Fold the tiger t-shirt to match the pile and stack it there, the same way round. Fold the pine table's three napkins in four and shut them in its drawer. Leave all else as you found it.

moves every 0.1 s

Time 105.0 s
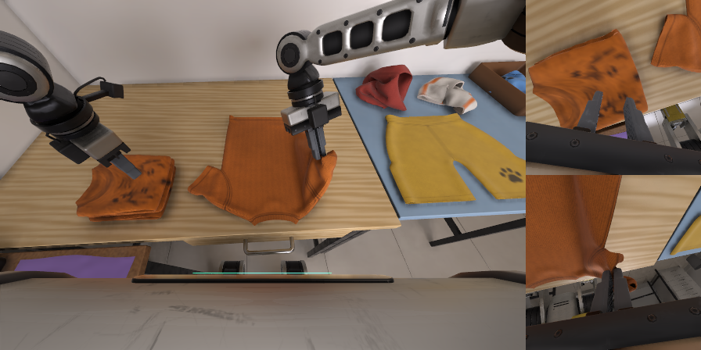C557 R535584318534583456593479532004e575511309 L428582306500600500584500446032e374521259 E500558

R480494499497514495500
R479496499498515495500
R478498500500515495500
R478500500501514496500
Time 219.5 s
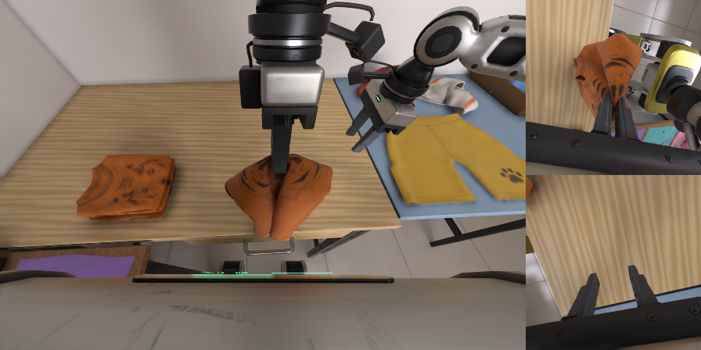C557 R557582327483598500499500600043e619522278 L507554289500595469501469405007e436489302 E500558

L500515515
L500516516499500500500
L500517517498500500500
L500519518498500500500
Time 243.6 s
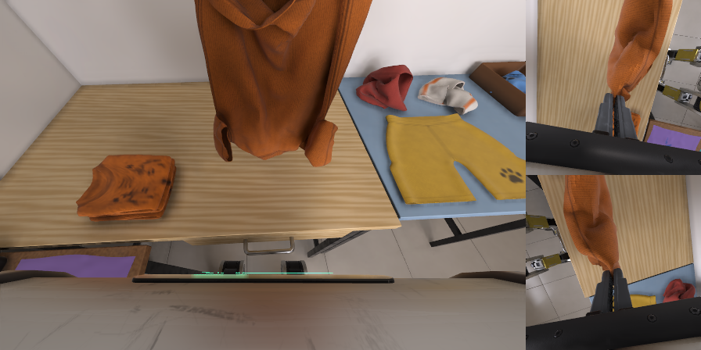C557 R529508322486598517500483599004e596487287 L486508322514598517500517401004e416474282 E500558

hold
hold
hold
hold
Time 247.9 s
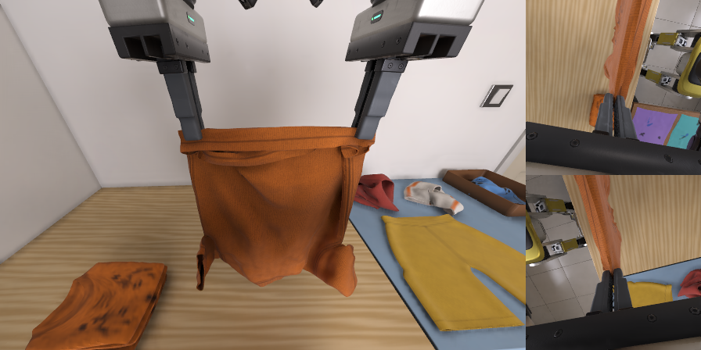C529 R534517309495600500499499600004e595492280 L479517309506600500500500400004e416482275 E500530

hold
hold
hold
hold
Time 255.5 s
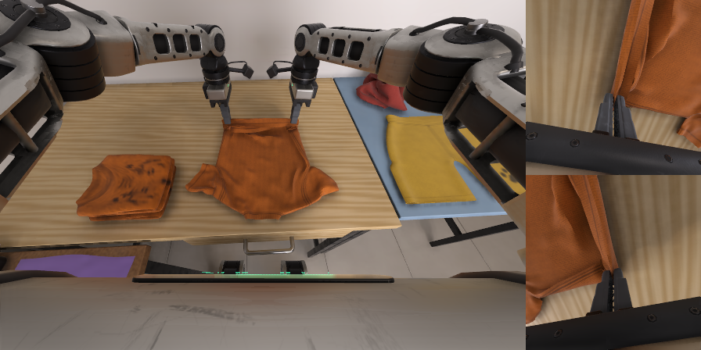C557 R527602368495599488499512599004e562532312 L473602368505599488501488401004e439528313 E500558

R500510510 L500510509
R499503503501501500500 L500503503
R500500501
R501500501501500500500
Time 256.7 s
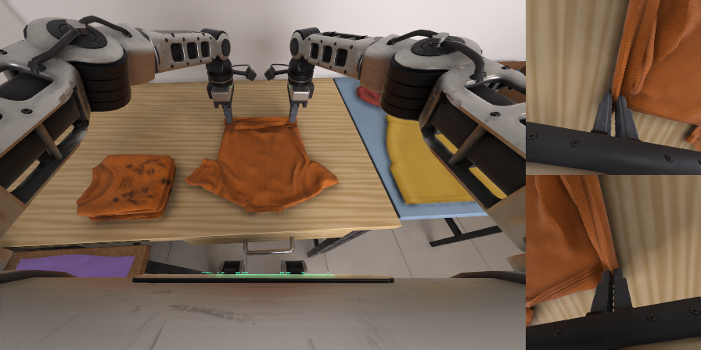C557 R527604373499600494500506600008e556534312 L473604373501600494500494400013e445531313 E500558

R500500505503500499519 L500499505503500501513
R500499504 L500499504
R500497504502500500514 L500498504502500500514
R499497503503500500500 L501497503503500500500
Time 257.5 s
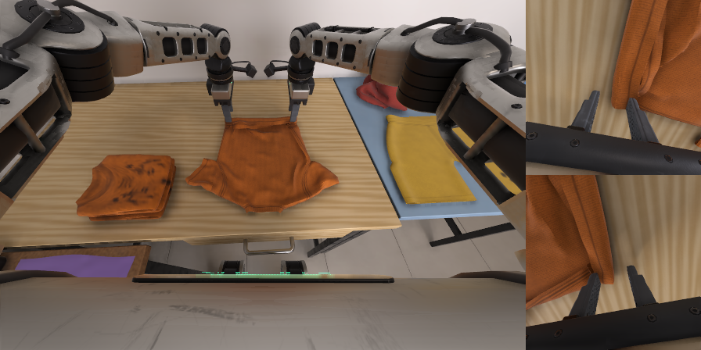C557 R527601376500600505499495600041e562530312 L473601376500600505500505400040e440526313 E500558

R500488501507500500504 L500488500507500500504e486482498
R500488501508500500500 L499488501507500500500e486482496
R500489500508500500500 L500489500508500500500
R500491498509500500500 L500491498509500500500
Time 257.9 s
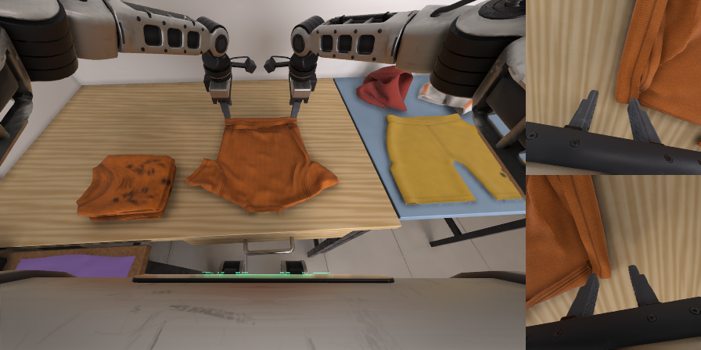C557 R527596377500599517499483599045e569524312 L473597376500599516500516401044e434518312 E500558

R500491497510500500504 L500492497510500500504
R500492494510500501500 L500493494510500500500e481491494
R500493491510500501500 L500493491510500500500e479495494
R500494489510500500500 L500493489511500500500e481491493
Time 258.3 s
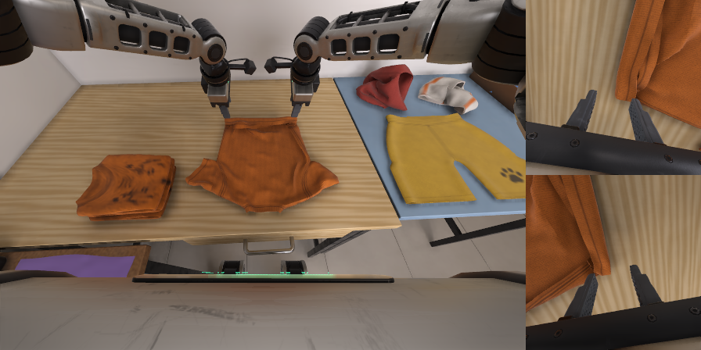C557 R527593374500595532500468595049e577519309 L473593374499595531500531405048e426513309 E500558

R500494488510500500500 L501494489510500500500e485490493
R501497492506500500500 L501497493506500499500e491496496
L500499497
hold
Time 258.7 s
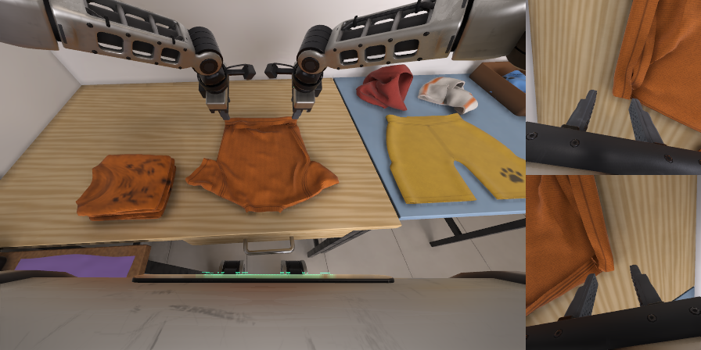C557 R527591371500591541500459591049e581515308 L473591371500591541500541409048e422511307 E500558

hold
R498507495497500500493 L500507494496500500493
R496513490493500500484 L500514488493500500484
R496515489492500500500 L500516486492500500500
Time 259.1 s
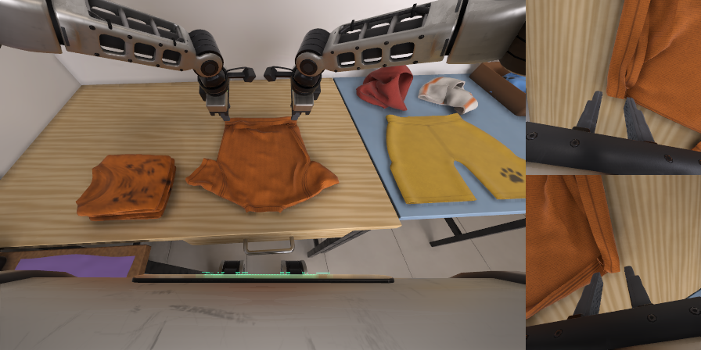C557 R526594369500593536500464593033e580517308 L473594368500593536501536407032e422512307 E500558

R496514489492499500491 L500515486492500500491
R497514490492500500500 L501514488492500500500
R498512492492500500491 L501513490492500500491
R499511494492500500500 L500512492492500500500
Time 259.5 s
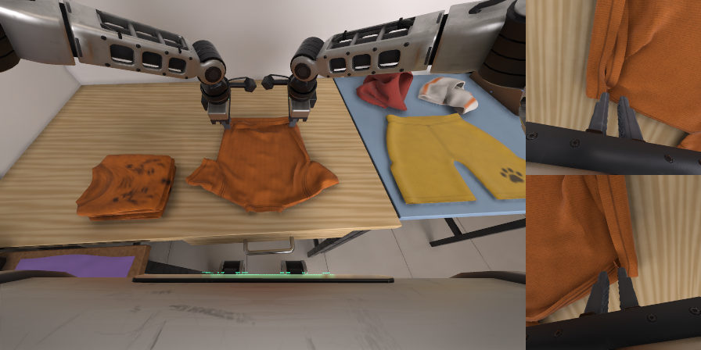C557 R525600364499597525500475597015e578521309 L473600363500597524501524403014e423516308 E500558

R499510496492500500500 L500511494492500500500
R499510498e494505502 L500510497
R500509499e497502501 L500509499
R500508500 L500508500500500500500
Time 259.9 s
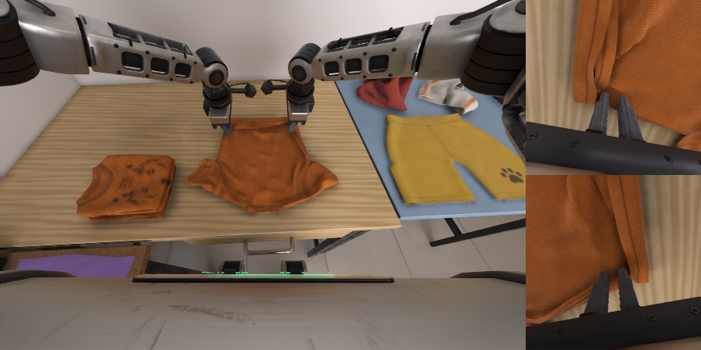C557 R525604363499598518499482598015e576523310 L473605361500598517501517402014e424519309 E500558

R500508500 L500508500
R500506500 L500506500
R500504500500500500509 L500504500500500500509
R500502502 L500503502
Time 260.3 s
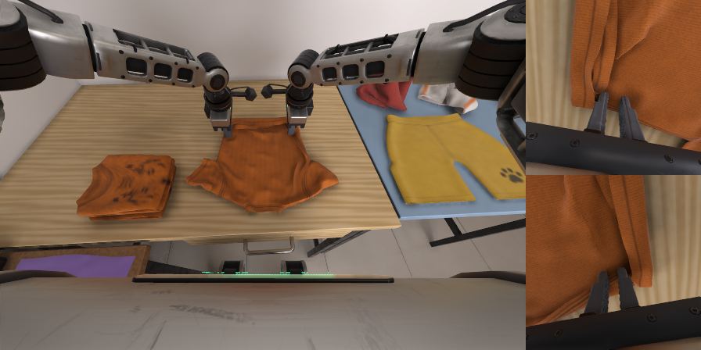C557 R525607363499598518500482598024e576525310 L473607361500598518501518402023e424521310 E500558

R500501504500500500509 L500503503499500500509
R500501505 L500502505
R500501506499500500509 L499503505500500501509
R500500506 L499502506
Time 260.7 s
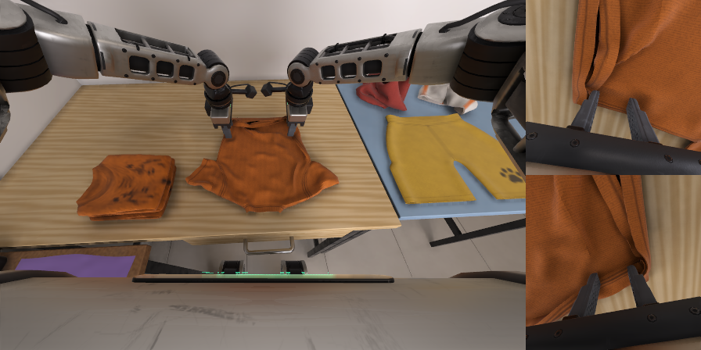C557 R525606365499599517500483599042e574526311 L473607363500599517501517401041e425522310 E500558

R500501505500500500509 L499503505500500500509
R500501506 L500502506
R500500506501500500509 L499503505501500500509
R500500506 L499502506
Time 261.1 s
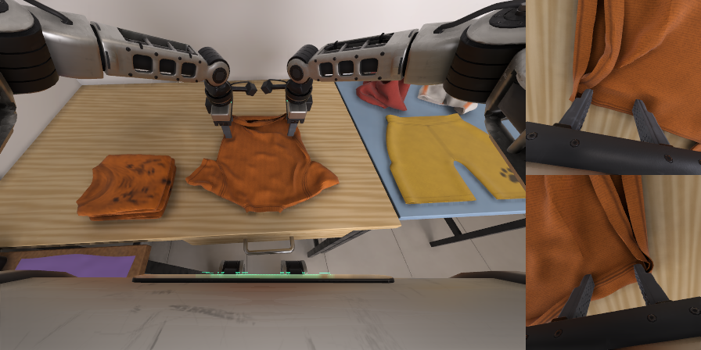C557 R525606368499598517500483598060e573526311 L474606365500599517501517401059e426522310 E500558

R500501505500500500509 L499503505500500500508
R500501506 L500502506
R500501505500500500509 L500502506501500501510
R500500506 L500502506
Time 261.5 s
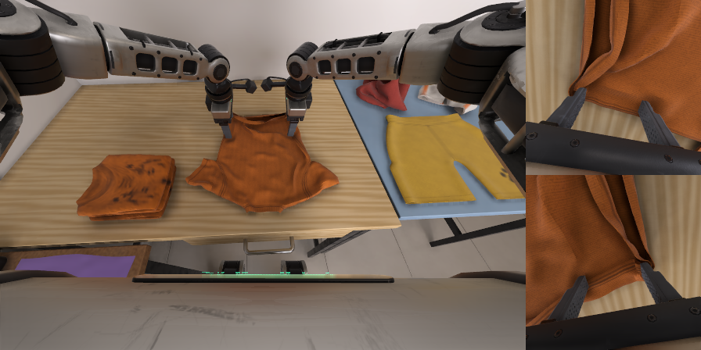C557 R525605370499599517500483599078e572527311 L473606367500599516501516401077e428523311 E500558

R500501506500500500509 L500502506501501500508
R500500506 L499502507
R500500505501500500508 L499502506501500500509e504499501
R500500506 L499502506
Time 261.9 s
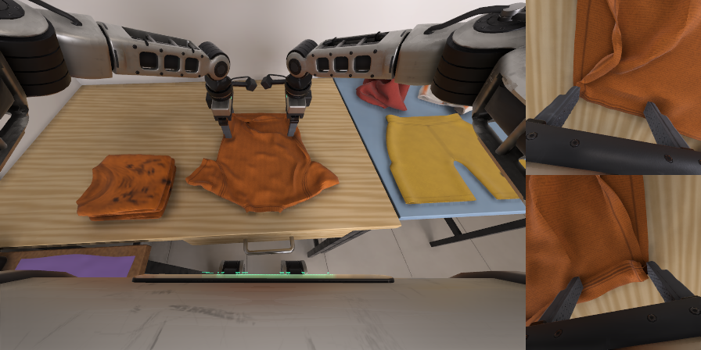C557 R525605372500599517500483599095e570528311 L473605370500599517500517401094e429523311 E500558

R500501506501500500509 L500502505501500500509
R500500506 L500502506
R500500505 L500502506
R500496504 L500497504
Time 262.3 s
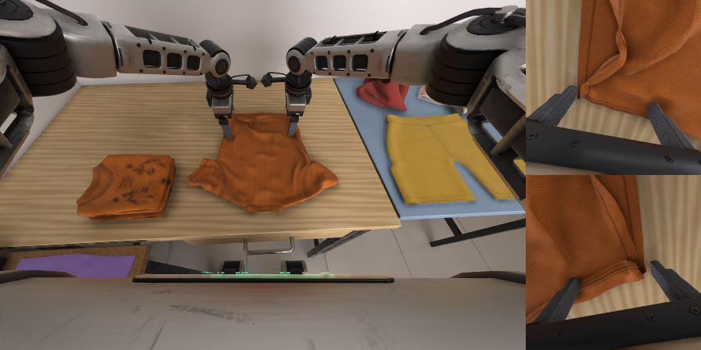C557 R525605374500598517500483598104e569528312 L473605372500599516500516401104e430524311 E500558

R500490502 L499491502
R500481501 L499482501
R500476500e502484500 L500476500
R500483500 L501483500
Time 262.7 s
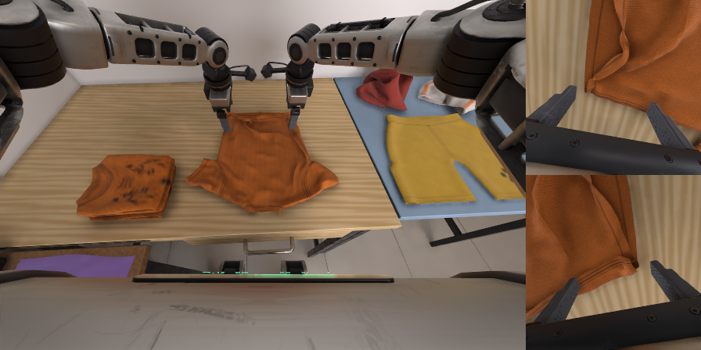C557 R525598374499598518500482598104e570524311 L473599372500598517500517402103e429520311 E500558

hold
hold
hold
R508496483499505500492 L494496485499493500492
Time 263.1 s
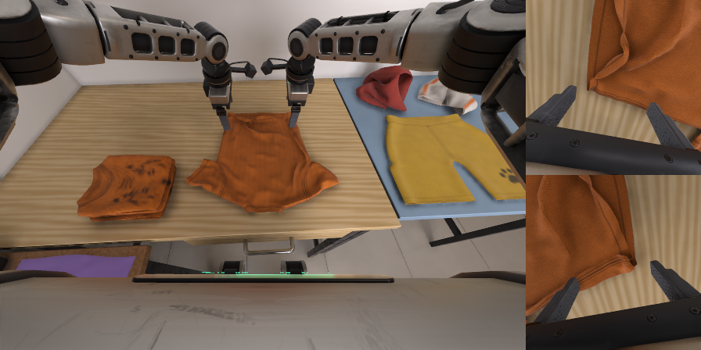C557 R525597374500598518500482598104e570523311 L473597372500598517500517402103e429520311 E500558

R515492467497510501484 L488492470498487499484
R518490462497512502500 L486490464498485498500e473480488
R517493463497512501476e529483488 L487492465497484498492
R516495465497513501500 L488494467496484498500
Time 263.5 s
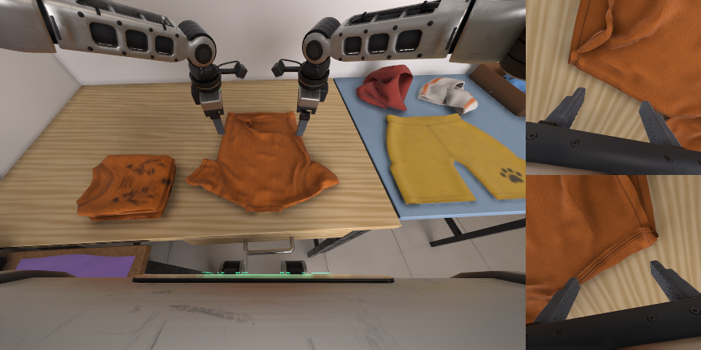C557 R532593359501599514516486598104e583516307 L468593358499599514522514403079e418512306 E500558

R515495466497513501467 L488495469497484498491
R515496467497512501500 L489496470497484499500
R514497469497512502492 L490497471497484499492
R513498471497513502500 L490498473497485498500
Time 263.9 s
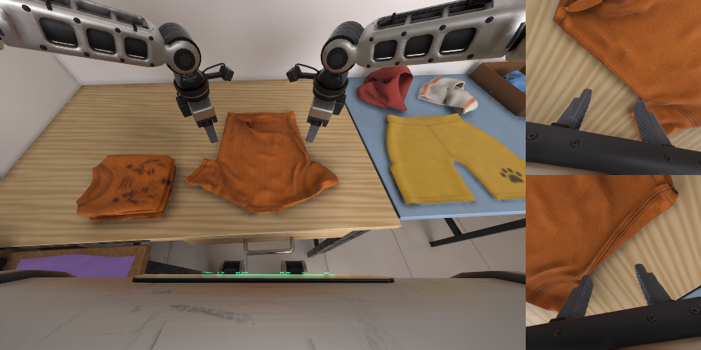C557 R538591345501599510535490593063e594513301 L463592345498599510545510411062e410508301 E500558

R511499473497513501492 L491498475497485498492e487493490
R510499475497512501500 L492499477497484499500
R510500477497512501491 L493500477497484499491
R508500479496512501500e511496491 L494500479497485498500e487503491
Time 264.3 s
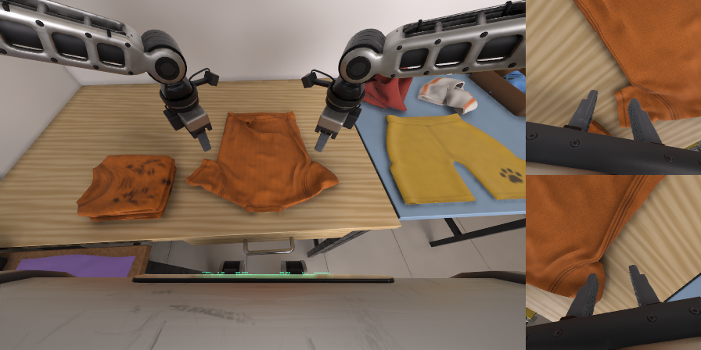C557 R543591334500600507552494585046e601512296 L460591334499600506565505424045e404506297 E500558

R507500480497512501500 L495500481497485498500e486509492
R506502482498510501500 L495502483497487499500
R506504483498508500495 L496504484498490500495
R506507484498507500500 L496507486499492500500
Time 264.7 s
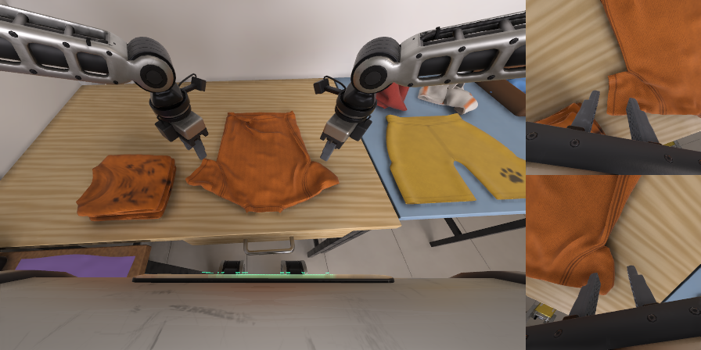C557 R546591326500600503565498576041e605511292 L458592327500600502578502438040e399508294 E500558

R505510486499506500500 L496510487499492500500
R504513487499506500500 L496513487499492500500
R504515488498507500495 L497515488499492500495
R503517489498507500500 L498516490499491500500e496512500
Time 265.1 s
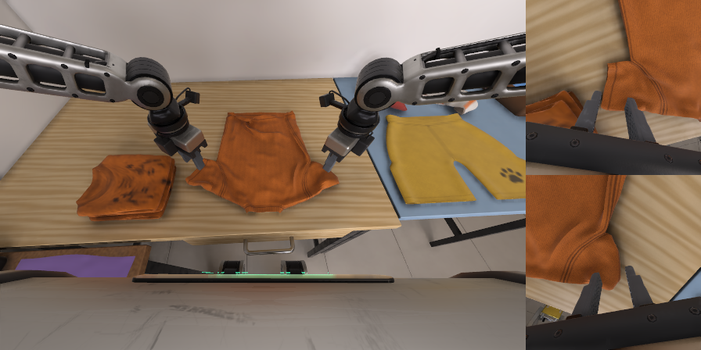C557 R548597320500600501572499569036e608514291 L456597321500600501585501448035e397511293 E500558

R502516491499506500500 L499516491498492500500e497512501
R501510495500504500500 L499510495499495499500e499505500
Le501500500
L500500500500500500500
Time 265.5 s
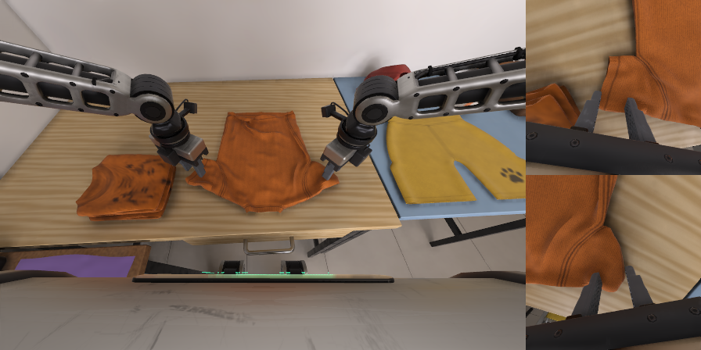C557 R548601317500600500576500565036e608516291 L455601319500600500589500455035e397513293 E500558

hold
L500501500
R499505500 L500506500e499507501
R499510499 L500511500e499511502
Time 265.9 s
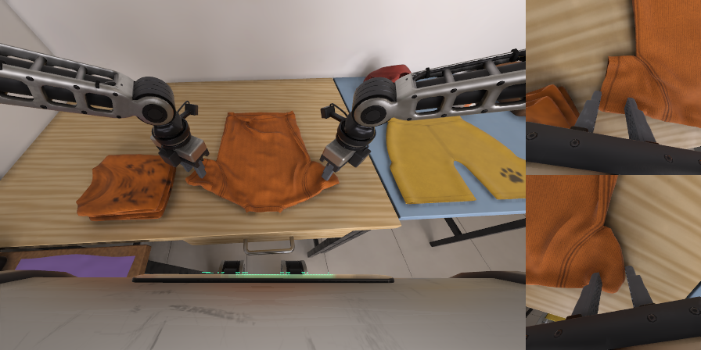C557 R548603317500600500576500565036e608516291 L456603319500600500589500455035e397515293 E500558

R499512499 L500512500e498513501
R499510499 L500509501e499510501
R499507499 L500507500e500507501
R500505500 L500506500
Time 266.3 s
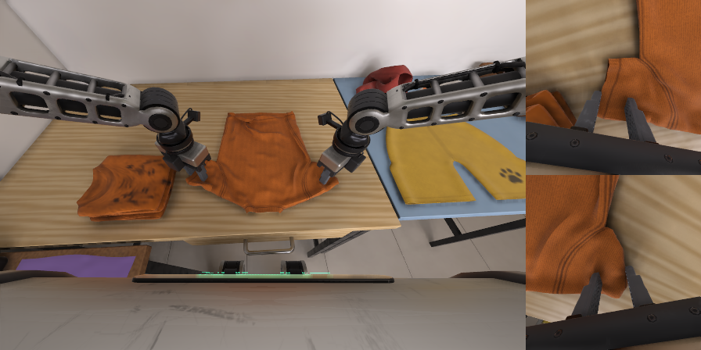C557 R548607317500600500576500565036e607519293 L455607319500600500589500455035e396519294 E500558

R500505500 L500505500
R500503500 L500503500
hold
R501501499 L500502499
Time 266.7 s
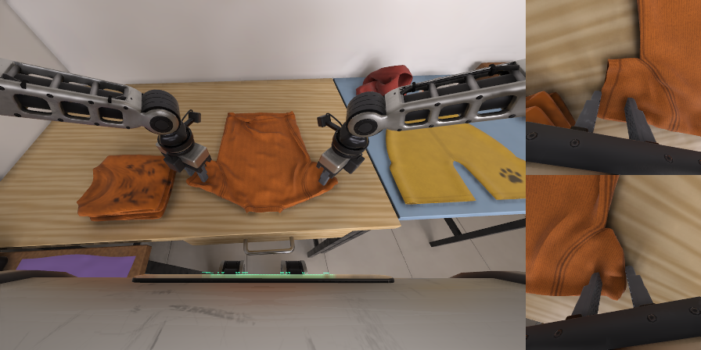C557 R548608317500600500576500565036e607519293 L456608319500600500589500455035e396520294 E500558

R502501498 L500502498
R502500497 L499502497
R502500497 L499502496
R503500496 L499502495
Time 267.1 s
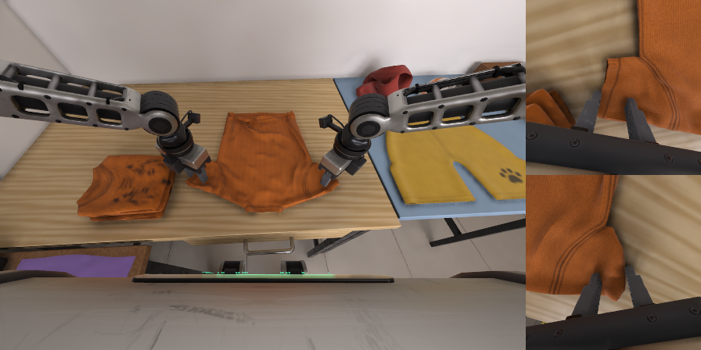C557 R548608316500600500576500565036e608519292 L455608318500600500589500455035e396520294 E500558

R504500495 L498502494
R504500495 L498502493
R504500494e508507493 L498502492
R505501493e509508492 L498502491
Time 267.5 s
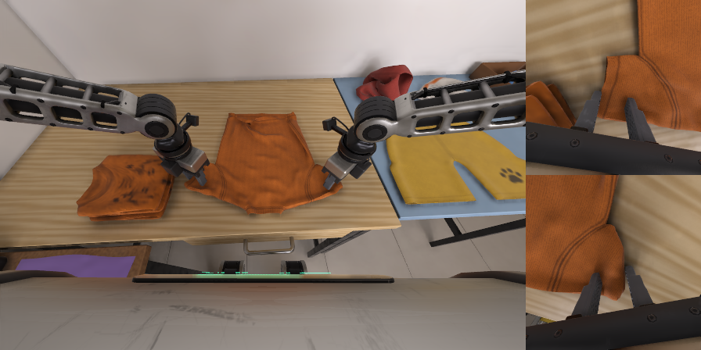C557 R550608313500600500576500565036e610520290 L455608315500600500589500455035e395520292 E500558

R506501493e507504493 L497502491
R506500492 L497502491
R506500491 L497502490
R506500492 L497502490
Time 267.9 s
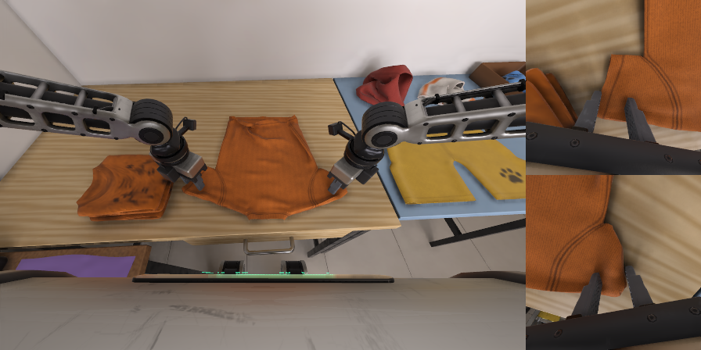C557 R553608310500600500576500565036e613521287 L454608312500600500589500455035e393520291 E500558

R504500495 L498502493
hold
R500501500
hold
hold
R500500500
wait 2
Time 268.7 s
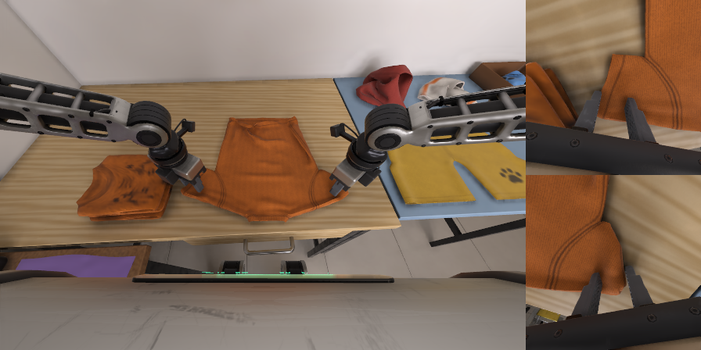C557 R554608309500600500576500565036e614522285 L454608311500600500589500455035e393520290 E500558

R500501500
hold
R500502500
R500502500500500500496 L499503499500500500496
hold
L500502498
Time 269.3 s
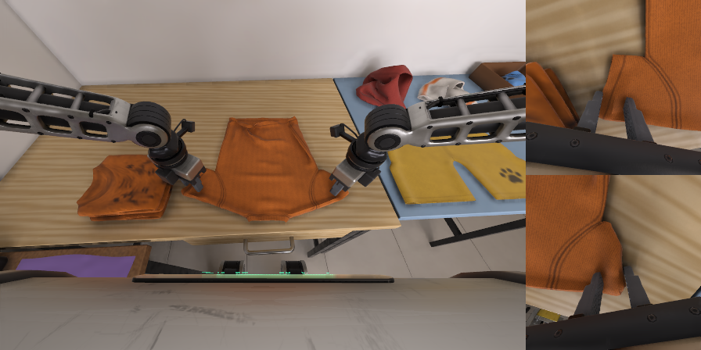C557 R553608309500600500576500565032e614522286 L454608311500600501589500455032e393520290 E500558

hold
hold
R501501500500500500496 L500503499499500500496
R500501500
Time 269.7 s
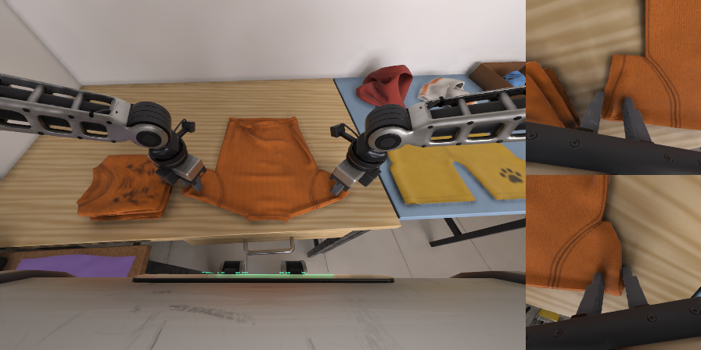C557 R554608309499600500576500565028e614522285 L454608311500600500589500455028e393520290 E500558

R500502500500500500496 L500502499499500500496
R499501500
R499501499500500499496 L501503499500500500496
L502503498
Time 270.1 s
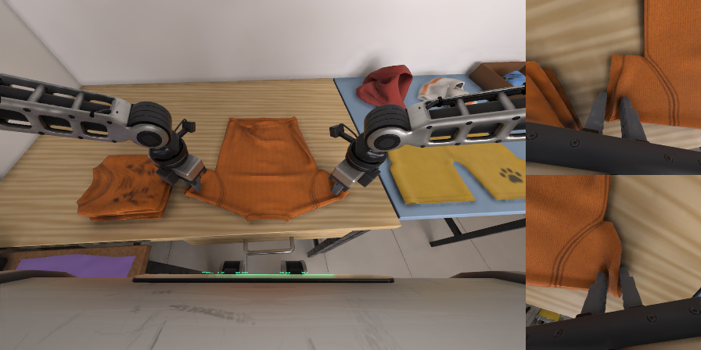C557 R553608308500600500576500565020e614522286 L454608311500600500589500455020e393520290 E500558

R499501499500500500496 L502502498499500500496
R499502498 L502502498
R499502498500500500497 L502503498500500500496
R498501498 L502502498
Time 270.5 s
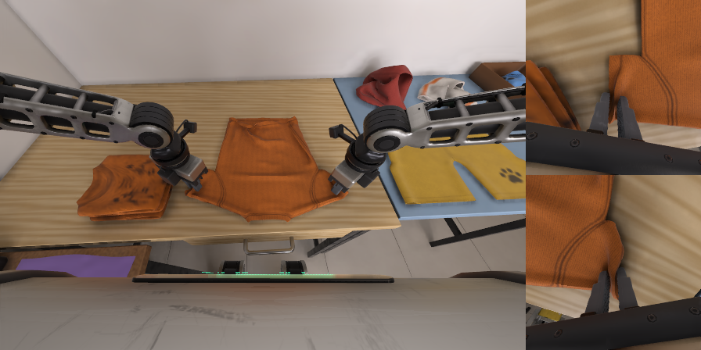C557 R553608308500600500576500565013e614522286 L455608310500600500589500455013e393520291 E500558

R498501498500500500494 L502502498499500500494
R498502498500500500494 L502503498499500500494
R498502498 L503502498
R498501498
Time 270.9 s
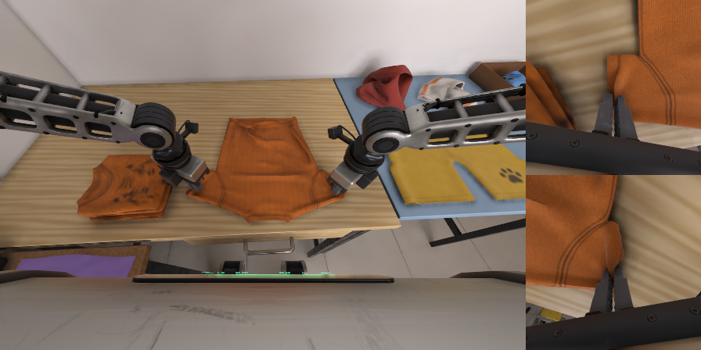C557 R552608307500600501576500565005e614522286 L456608310500600500589500455005e394520292 E500558

L501503498
hold
hold
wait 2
R496496499500502499500 L500500499500500498500
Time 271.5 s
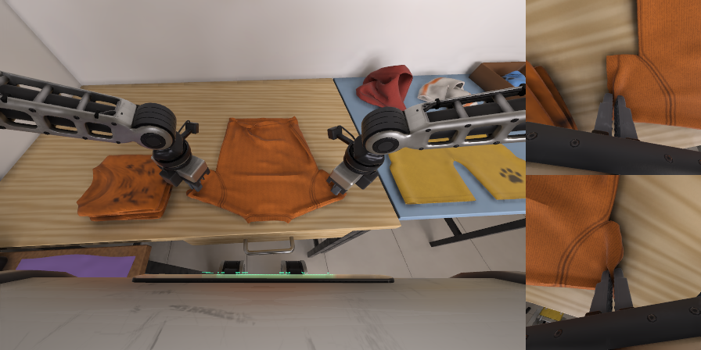C557 R552608307500600500577500564005e614522286 L456608310500600500589500455005e394520292 E500558

R492491499500505498500 L500498499500500495500
R489489500501506497500 L500497499500500494500
R489489500501506497500 L500496500500500494500
R489488500501507497500 L500496500500500494500
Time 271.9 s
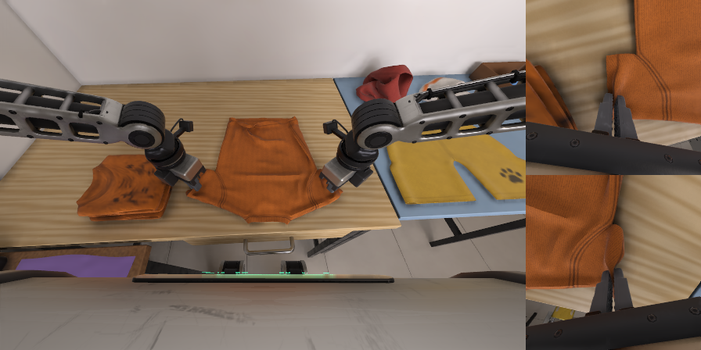C557 R547603307504600501582496557005e610520290 L456606309509600500589492455005e390521288 E500558

R488487499501507497500 L500496500500500494500
R488487499501507497500 L500495500500501494500
R488487500501508497500 L500495500500500494500
R487487499501509496500 L500496500500500495500
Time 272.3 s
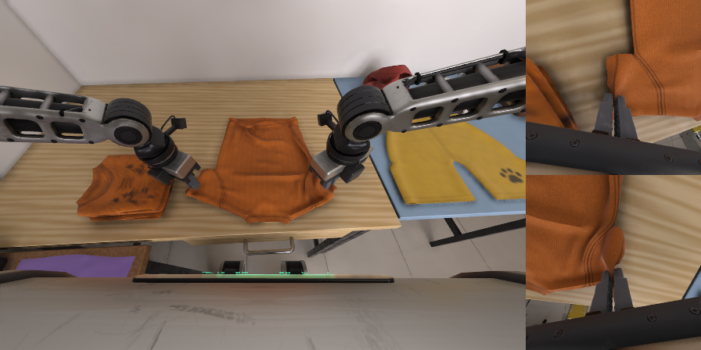C557 R542597306509600502588491547005e604517295 L456604309518598500588484455005e386521283 E500558

R486486499501508496500e479488513 L500497500500500494500
R486486499501508496500 L500497500500500494500
R486486499501509496500 L501497500500500494500
R486486499501509496500 L501498500500500494500
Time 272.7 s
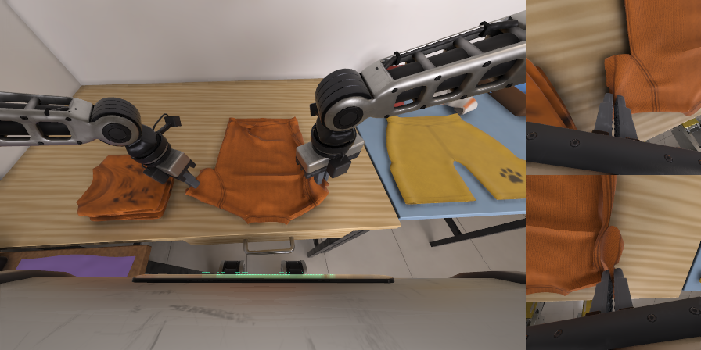C557 R536591306516599502592484535005e595512300 L456603309527596500586476455005e383522278 E500558

R485486499501509496500 L500499500500500495500
R484486500501509496500 L501499500500500495500
R485487499501509496500 L501499500500500495500
R485490499501510496500 L501499500500500496500
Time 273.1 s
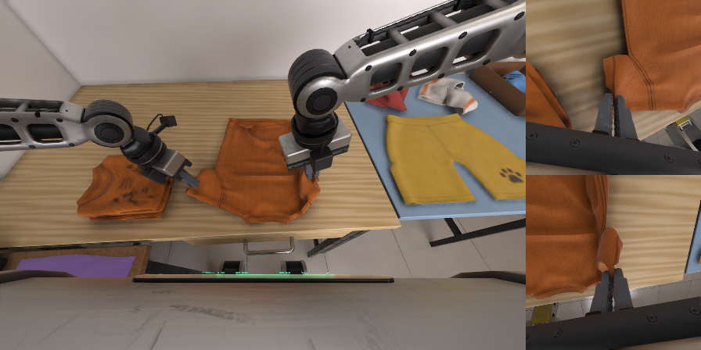C557 R529585305522597501595478521005e586509304 L457603309534594500584470455005e381524275 E500558

R485493499502510496500
R485498500502509496500
R485502499501509496500
R485507499501509496500
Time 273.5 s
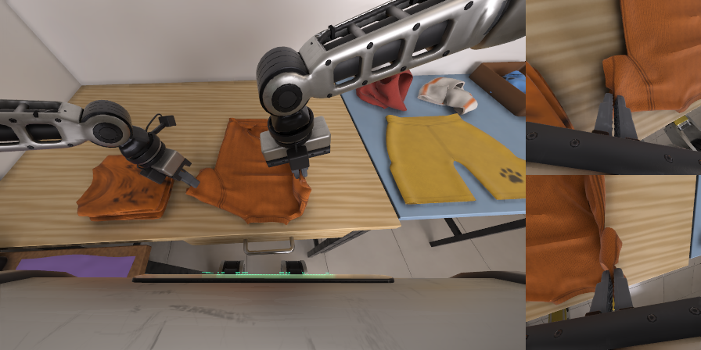C557 R522585305529596500596471507005e576507307 L457602309534594500584469455005e381524274 E500558

R485509499501509496500
R485511499501509496500
R485511499502509497500e475504504
R485512499502509497500
